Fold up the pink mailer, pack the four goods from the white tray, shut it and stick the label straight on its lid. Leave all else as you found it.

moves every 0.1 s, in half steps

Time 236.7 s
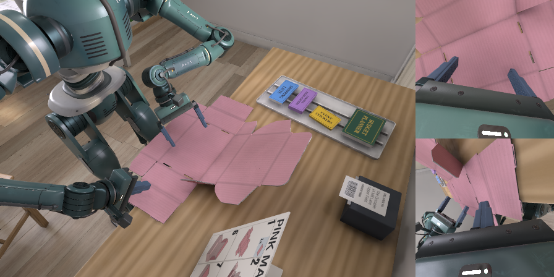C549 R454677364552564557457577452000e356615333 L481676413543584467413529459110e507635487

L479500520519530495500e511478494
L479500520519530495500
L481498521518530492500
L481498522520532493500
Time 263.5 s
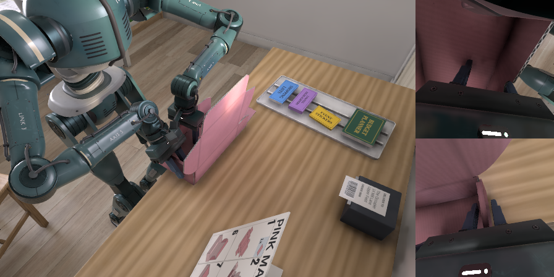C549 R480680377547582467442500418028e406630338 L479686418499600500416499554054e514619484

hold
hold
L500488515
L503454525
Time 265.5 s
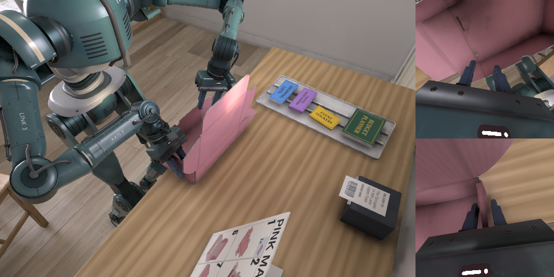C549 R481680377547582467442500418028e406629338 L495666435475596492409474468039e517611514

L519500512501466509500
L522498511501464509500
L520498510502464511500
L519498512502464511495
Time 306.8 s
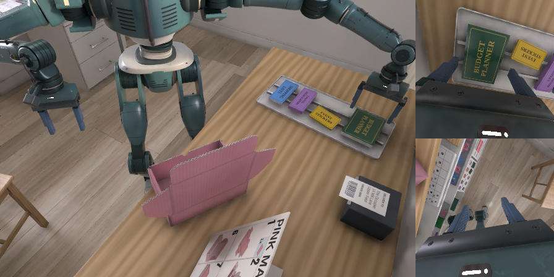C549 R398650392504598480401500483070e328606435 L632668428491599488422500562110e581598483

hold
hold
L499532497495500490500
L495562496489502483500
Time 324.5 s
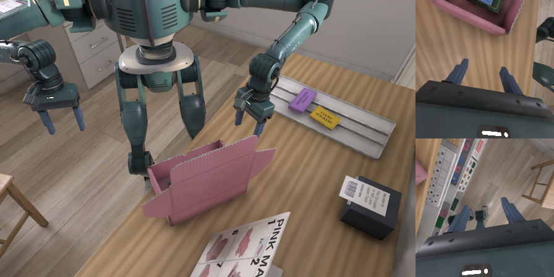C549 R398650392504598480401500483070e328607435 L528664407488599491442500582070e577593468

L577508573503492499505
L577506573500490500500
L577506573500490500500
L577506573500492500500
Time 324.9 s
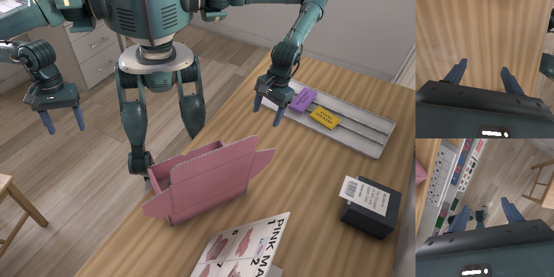C549 R398650392504598480401500483070e328607435 L545665423489599490437500577075e582596493

L577508573503492499500
L577508573503492499500
L577506573500492500500
L577506573500492500500e474512593
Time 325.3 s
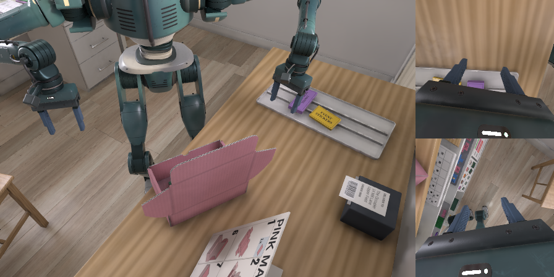C549 R398650392504598480401500483070e328607435 L562666440489599490432500573075e580598516

L577506571500492500500e471516585
L577506571500490500500e468514576
L577506573503490499500e469510563
L577506573503492499500
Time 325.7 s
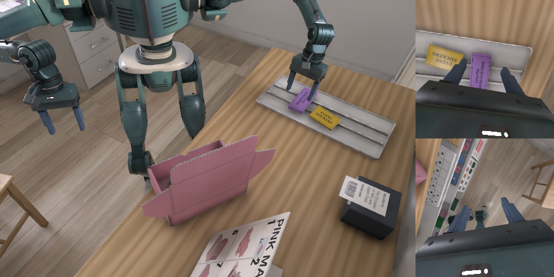C549 R398650392504598480401500483070e328606435 L579667456490599490427500568075e573601533

L571508566500492500500
L542504542
L514500514
hold
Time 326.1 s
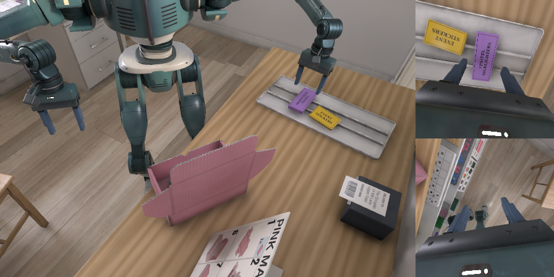C549 R398650392504598480401500483070e328606435 L587668463490599489425500566075e569601540

hold
L499536497501494498500
L498570495501488498500e510502487
L499568497e508508484
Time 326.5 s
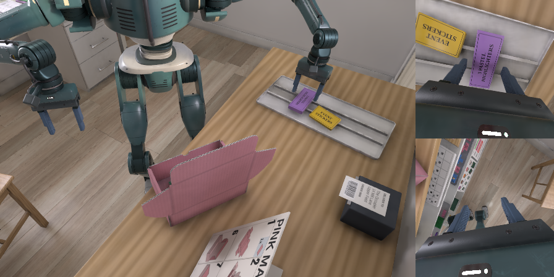C549 R398650392504598480401500483070e328606435 L587678463491599489422500562075e570601538

L500546500
L500524500
hold
hold
L500500500500500500468
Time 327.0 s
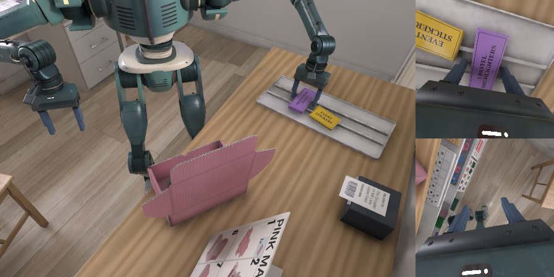C549 R398650392504598480401500483070e328606435 L587683463492599489422500562075e571602536

L500500500
hold
hold
hold
hold
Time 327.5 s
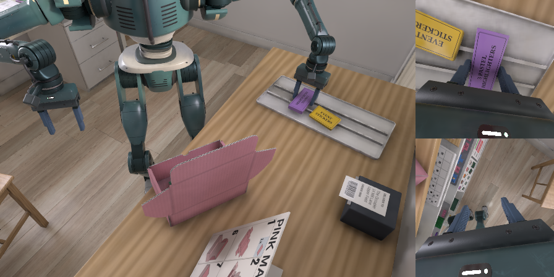C549 R398650392504598480401500483070e328606435 L587683463492599489422500562056e571602536

hold
hold
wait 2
L500498500
L500486500
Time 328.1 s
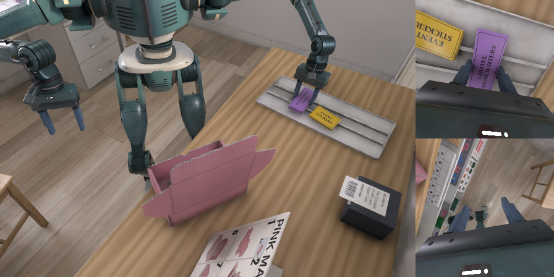C549 R398650392504598480401500483070e328606435 L587682463492599489422500562054e571602536

L498468499
L500448500
L500438500
L500460500
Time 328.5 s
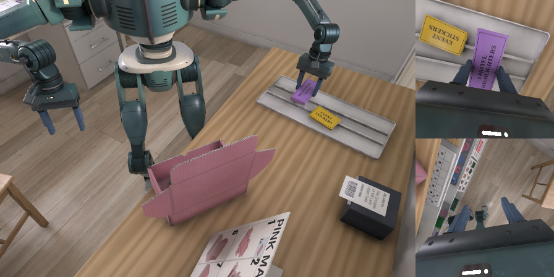C549 R398650392504598480401500483070e328606435 L587671463492599489422501562054e570601539

L500488500
hold
hold
Re501510498 L491460490500508500500e500514500
L476426478500514500500e503510497
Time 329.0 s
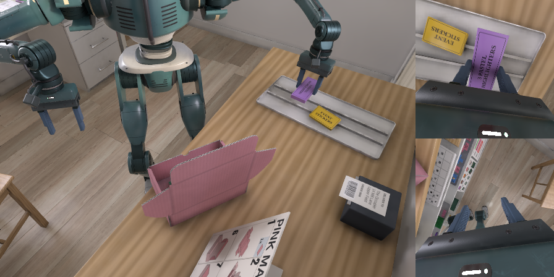C549 R398650392504598480401500483070e328606435 L586667462491599489423500564054e569602539

L452442458500514500500e516500476
L430478436501512503500e529492453
L424496425499510502500e534492436
L422500425500508500500e534490430
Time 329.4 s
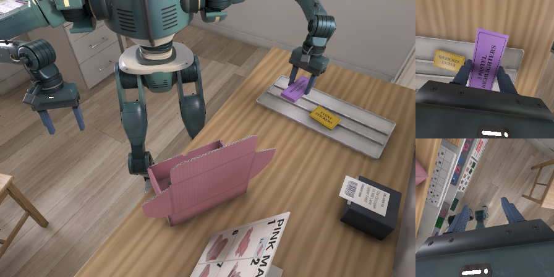C549 R398650392504598480401500483070e328607434 L573660449490599490430500571054e575601530

L421500426500508500500e532488418
L421502426500508500500
L421502426499508502500
L423500427499508502500
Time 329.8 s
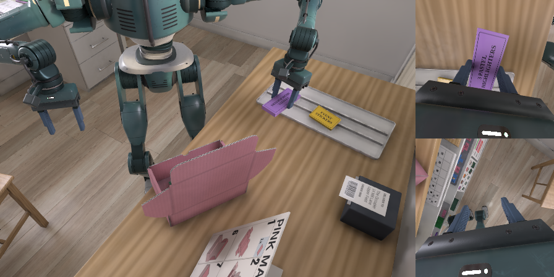C549 R398650392504598480401500483070e328607434 L555660433490599492434499575054e581598510

L424498425498508499500
L423500427498508499500
L421502426499510502500
L423500427499510502500e481486389
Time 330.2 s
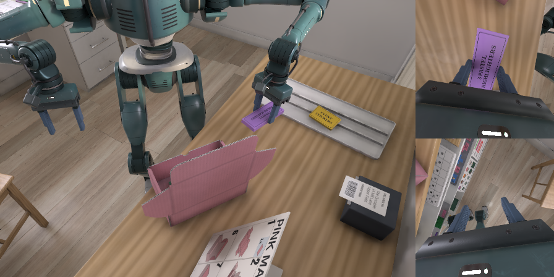C549 R398650392504598480401500483070e328607434 L538661417489599492439500579054e582595485

L423500427498508499500e473482393
L423500427498508499500e465490396
L423500427500508500500e458496400
L423500427499508502500e451500406
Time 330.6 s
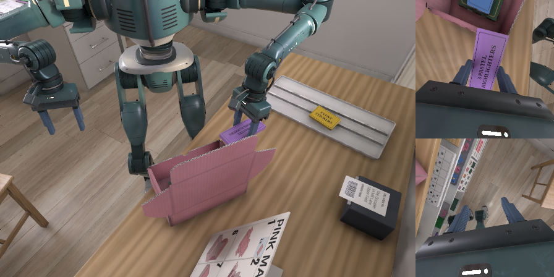C549 R398650392504598480401500483070e328607434 L520661400489599493444500583054e574593461

L421500426497508501500e444496412
L423502429498508499500
L425500428500508500500
L423502427500508500500
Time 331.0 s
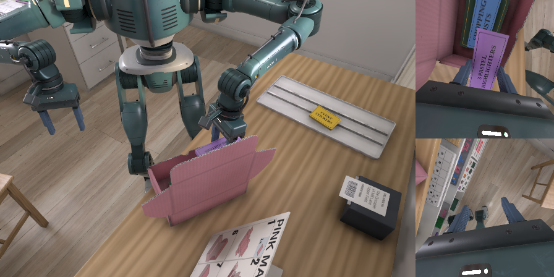C549 R398650392504598480401500483070e328607434 L503661384488599494450499586054e560593442

L425510428497508501500
L433524435497508501500
L459556456e445528464
L486582480
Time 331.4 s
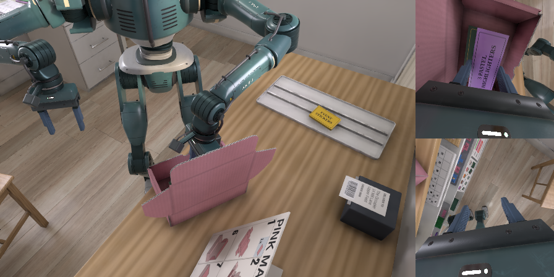C549 R398650392504598480401500483070e328607434 L489668371488599494454500589054e544597430

L500574494
L504550500
L503522499
L503506499500500500514
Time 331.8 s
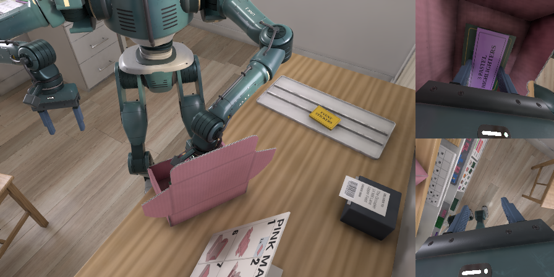C549 R398650392504598480401500483070e328607434 L489679370487599493454500589054e542604429

hold
hold
hold
hold
hold
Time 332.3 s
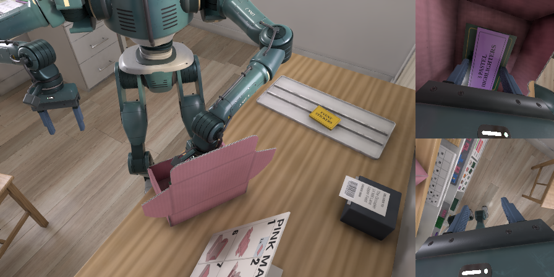C549 R398650392504598480401500483070e328607434 L489679370487599494454500589068e542604429

L499454502
L502412507
Re500502500 L522412519501490498500e532446517
L548440532501478496500
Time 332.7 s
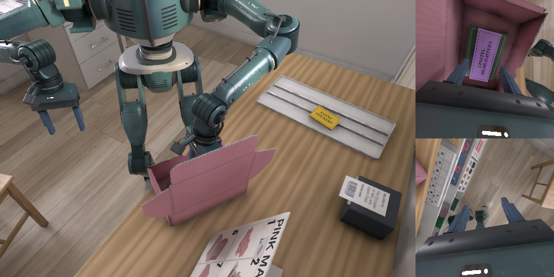C549 R398650392504598480401500483070e328607435 L491665372488599493452500587068e546596431

L566470541501470498500
L576494547501464498500
L578506548501464496500
L579508546501464496500e554492555
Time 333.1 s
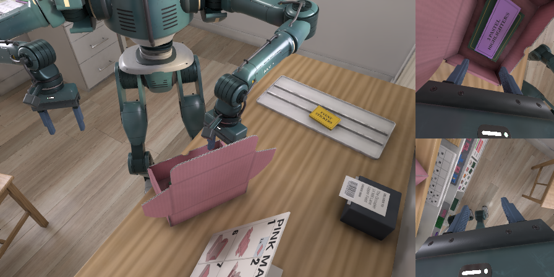C549 R398650392504598480401500483070e328607434 L507662382493599491431502572068e560593442

L579506546501464496500
L578504548501464496506
L577506549501464496500
L578506548501464496500
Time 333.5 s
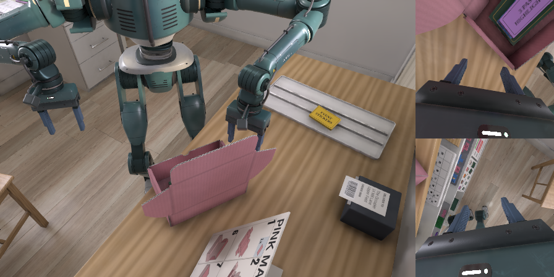C549 R398650392504598480401500483070e328607435 L524663392498599490413503550074e571592456

L580506548501464496500
L580506548501464496500e530498565
L580506548501464496500
L578506548501464496500
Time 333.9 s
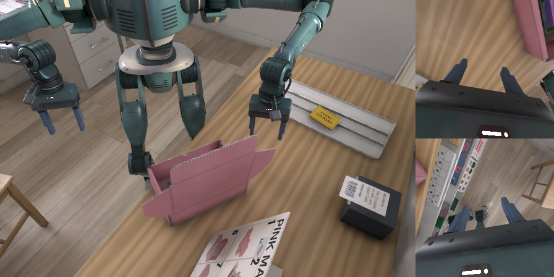C549 R398650392504598480401500483070e328608434 L542664403503599490403506524074e578593471

L577506549501464496500
L579506550501464496500
L578506548501464496500
L578506548500464496500
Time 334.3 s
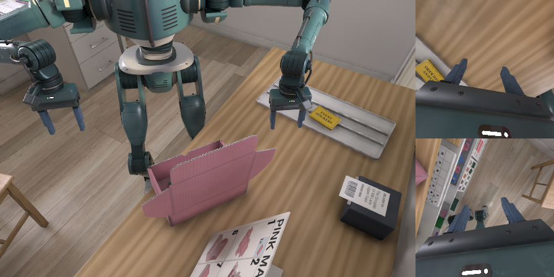C549 R398650392504598480401500483070e328608434 L560666414508599493400508496074e582595487

L577506549500464496500
L579506550501464496500
L580506548501464496500
L578504548501464496500
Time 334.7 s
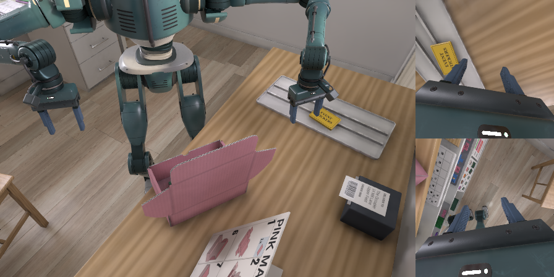C549 R398650392504598480401500483070e328608434 L577667425513599496406511468074e582597500

L577504549501464496500
L579506550500464496504
L577506549500464496500
L572504547501466498500
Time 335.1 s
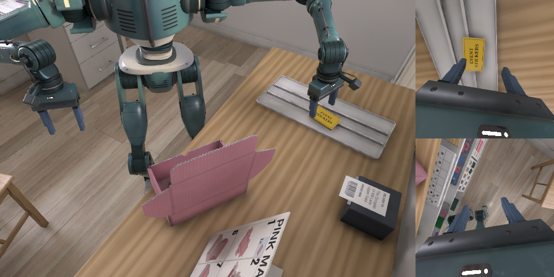C549 R398650392504598480401500483070e328608434 L595668436516599500419513443078e581598509

L543502527501480498500
L514502508
L500500500
hold
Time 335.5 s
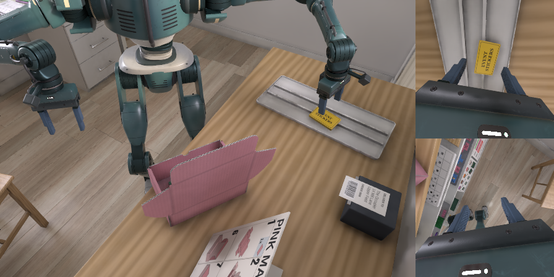C549 R398650392504598480401500483070e328608434 L601668439517599502424514436078e581599511

hold
hold
L500538496505498491500
L500574496510496485500
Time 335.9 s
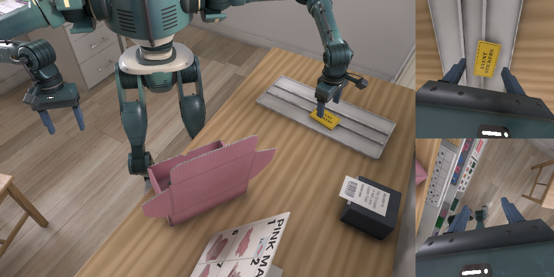C549 R398650393504598480401500483070e328608434 L600674439521598505426519436078e581598509

L503574499508498490500
L507554505
L504528506
hold
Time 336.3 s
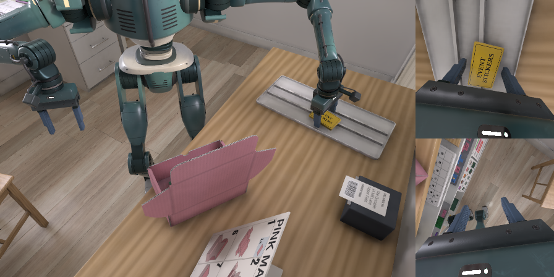C549 R398650393504598480401500483070e328608434 L601683439523597507426522436077e582599504

L501506503500500500468
hold
hold
hold
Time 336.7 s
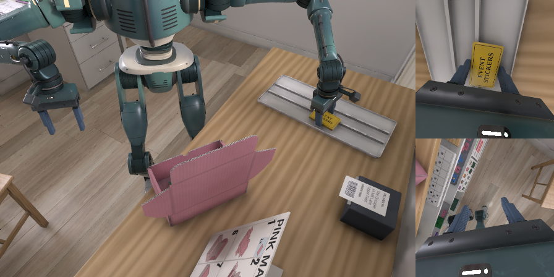C549 R398650392504598480401500483070e328608434 L601684439523597506426522436058e582599504

hold
hold
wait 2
L499494502
L498478499497500503500
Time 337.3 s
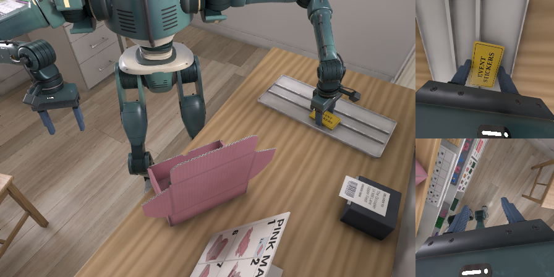C549 R398650392504598480401500483070e328608434 L601683440523597507426522436057e582599504

L499456497490500509500
L500440500485500516500
L499450502486500514500
L500476500
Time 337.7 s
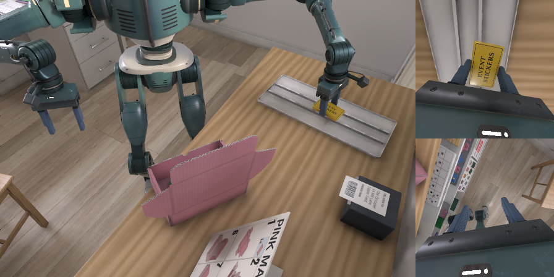C549 R398650392504598480401500483070e328608434 L601672440514599497425509434057e581598513

L500496500499500502500
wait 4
L502500501
hold
hold
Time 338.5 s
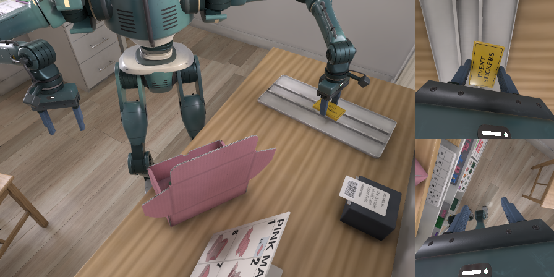C549 R398650392504598480401500483070e328608434 L601672440514599497425509434057e581598513

L499500502
hold
L500496500500502500500
L500476500500516500500
L497454497499530502500
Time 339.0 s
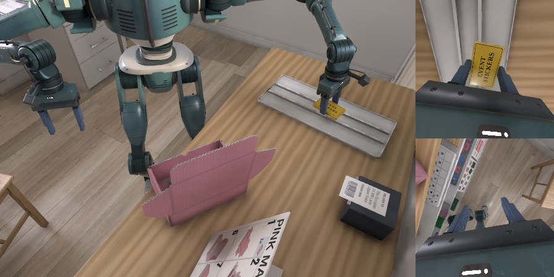C549 R398650392504598480401500483070e328608434 L601670440514599497422509439057e580598514

L490448494499534502500
L479456488499534502500
L459472473501534503500
L437486458501536503500
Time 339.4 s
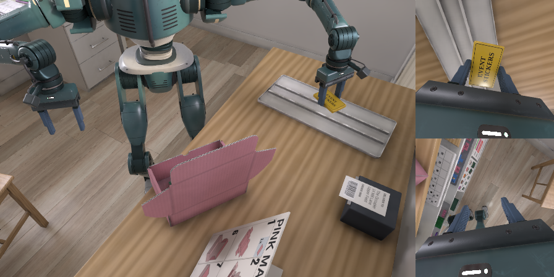C549 R398650392504598480401500483070e328608434 L596661437511599493408507461057e580598515

L422494448499536502500
L412498444499536502500
L410502445499536502500
L410502445499536502500
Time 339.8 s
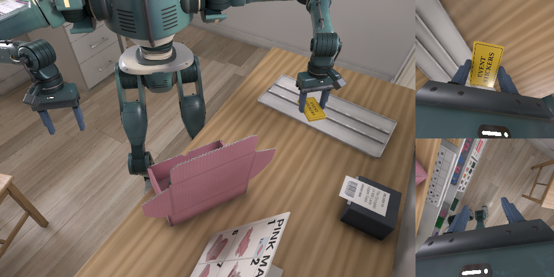C549 R398650392504598480401500483070e328608434 L577660425507599490401506489057e582597504

L412500444500534504500
L410500444500534504500
Re500500500 L410502444499536502500e496492423
L410502444499536502500
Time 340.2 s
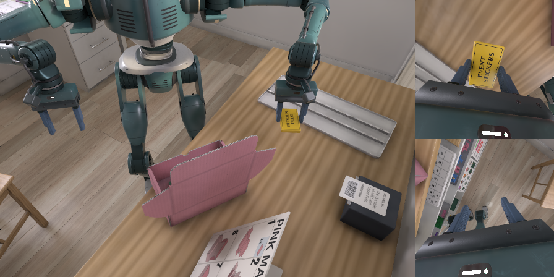C549 R398650392504598480401500483070e328608434 L557661412502599489401504516057e582597488

L412498444499534502500
L412500446499534502500
L410500445499536504500
L412502446499536504500e469494421
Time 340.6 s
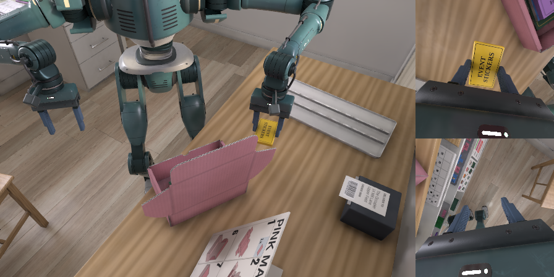C549 R398650392504598480401500483070e328608434 L537661400498599489409502542057e578597470

L410500445499534502500
L410500445499534502500
L412500446499536502500
L412500446499536502500
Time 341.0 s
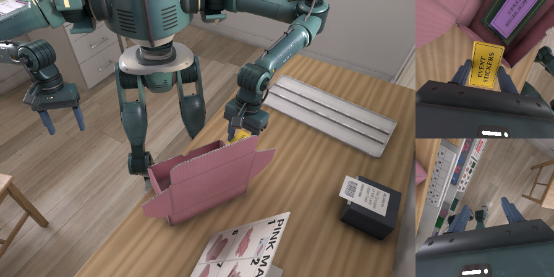C549 R398650392504598480401500483070e328608434 L517661388493599491424501565057e568596451

L410500445499536504500
L412502446499534504500e436502432
L413504447499534502500e429500436
L417510448497534501500
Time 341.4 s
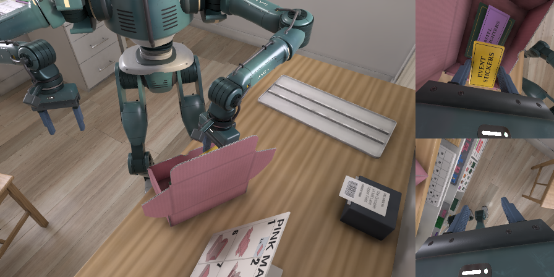C549 R398650392504598480401500483070e328608434 L497661376489599493444500583057e553597436

L442542462497524501500
L471568476497512501500
L492566488
L501546498500500500500
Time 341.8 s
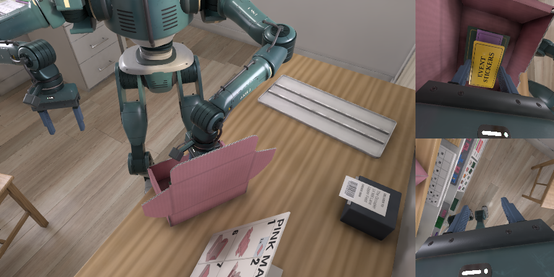C549 R398650392504598480401500483070e328608434 L489673370487599494455500589057e544604430

L502522501
L502506501500500500514
L502500501500500500513
hold
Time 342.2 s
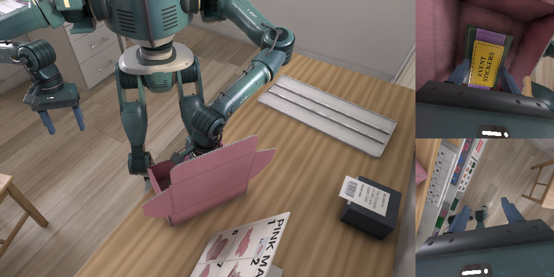C549 R398650392504598480401500483070e328608434 L489676370487599494455500589070e544606430

hold
hold
hold
R509502488498484495500 L500472500
R517504479497470492495 L500442500e506468500
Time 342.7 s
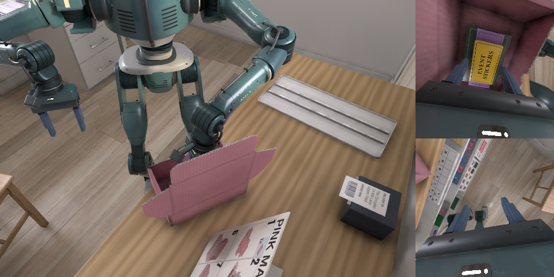C549 R399650391508598479403502475070e328608435 L489672370487599494455500589070e544605430

R518504475495464490500 L505422504499502504500e517458507
R520504476495464490500 L512418513499504508491e530462516
R519506478495464490500 L529442518498510516500
R520504476495464490494 L548474525497514525484
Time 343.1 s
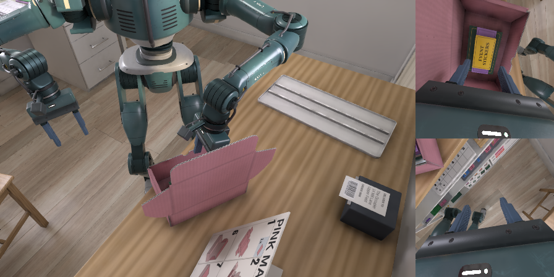C549 R403652385521596480414508449061e328609435 L494657373478597493460498591057e551598434

R520502476495466490500 L556490526497516531500
R519504478494464489500 L558496527497518531493
R518506477494464489500 L556498526495516530500
R518506477495466490495 L556496526495516530493
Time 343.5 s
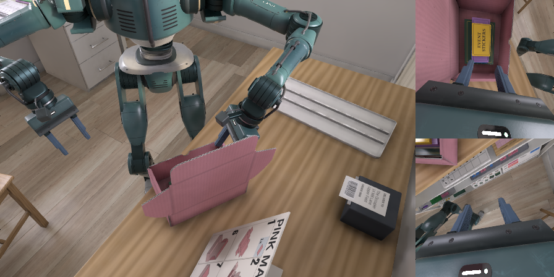C549 R407653380534593484432512427055e329610434 L507656379455589494473493596043e565603448

R519504478495464490500 L558496527497516531500
R519502478495464490500 L554496526498516527500
R517504479495464490500 L533498515498510516500
R517506479495464490494 L509498504e505496508
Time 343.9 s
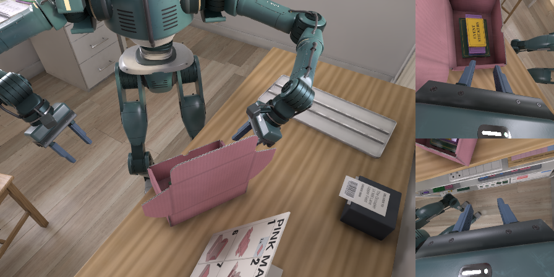C549 R411653375544589492456514411050e332613431 L516655383440580497483491598040e571607457

R517506479495464490500 L499500502
R517504479495466490500 L500500500
R517502479495466492500
R517502479493464491492
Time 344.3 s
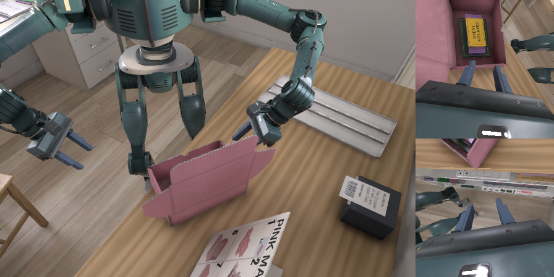C549 R415654370552586502483513402044e337616426 L516655383441580497483491598040e571607457

R517504479494464489500
R514506480495464490500
R514504480495464490500e535504471
R514502480495468492500
